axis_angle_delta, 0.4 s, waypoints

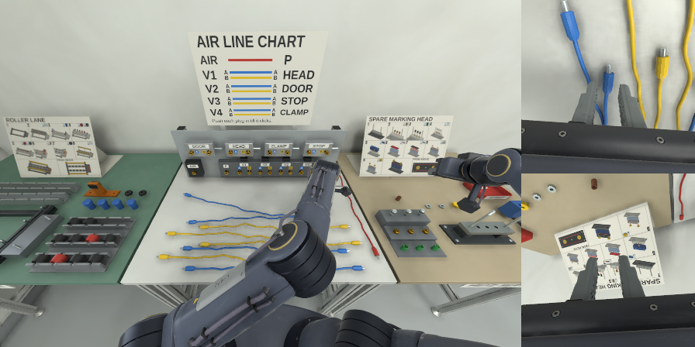R 441 -552 269, 68 -29 -67, 40 92 0, 25. L 451 -207 47, 0 0 -100, -98 21 0, 25. Base. Camera 55 -4 625, 74 -1 -67, -1 -100 0

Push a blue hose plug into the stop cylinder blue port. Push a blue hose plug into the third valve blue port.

right position: 0.0 0.0 0.0
left position: 0.1 0.2 7.5; rotation: 0.26 -0.96 -0.05 0.4
base: 0.0 0.0 0.0
